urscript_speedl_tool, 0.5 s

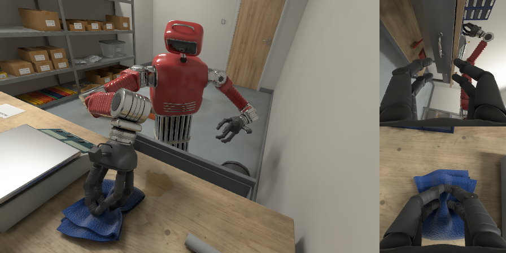R -154 391 254, -15 81 -57, -97 0 26, 0, tips 18 -2 147, 18 7 148, -18 12 146, -18 -13 146. L 212 478 734, -75 17 -64, -13 -99 -11, 41, tips 18 28 146, 18 -28 147, -18 -28 147, -18 28 147. Camera 578, 6 52 85, 99 -12 0

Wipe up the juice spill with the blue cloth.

speedl(in_tool([-0.055, -0.009, -0.033, 0.07, 0.01, -0.09]), a=5) # right
rq_move(255) # right
set_thumb([0.000, 0.000, 0.000]) # right
set_index([0.000, 0.000, 0.000]) # right
set_middle([0.000, 0.000, 0.000]) # right
set_ring([0.000, 0.000, 0.000]) # right
speedl(in_tool([0.000, 0.000, 0.000, 0.00, 0.00, 0.00]), a=5) # left
rq_move(173) # left
set_thumb([0.000, 0.000, 0.000]) # left
set_index([0.000, 0.000, 0.000]) # left
set_middle([0.000, 0.000, 0.000]) # left
set_ring([0.000, 0.000, 0.000]) # left
